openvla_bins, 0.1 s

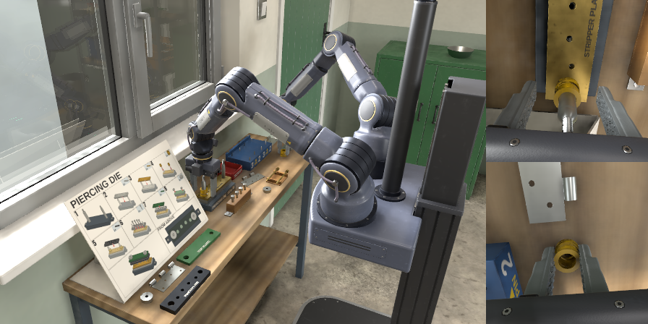R 174 -47 1905, -1 89 46, 89 22 -40, 24. L -135 96 1526, -1 89 46, 89 22 -40, 64. Base. Camera 862, 1 -89 -46

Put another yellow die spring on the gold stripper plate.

128 128 128 128 128 128 1 128 128 128 128 128 128 149 128 128 128
